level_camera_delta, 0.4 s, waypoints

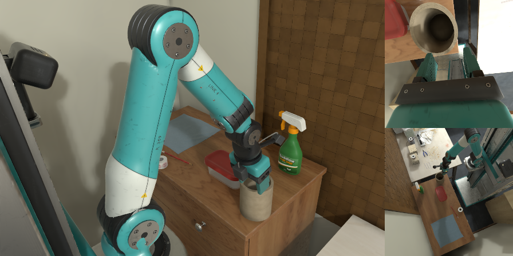R 131 541 633, 19 97 17, 64 1 -77, 55. Camera 698, -3 50 87, 100 7 0

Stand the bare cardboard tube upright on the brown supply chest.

R531500504
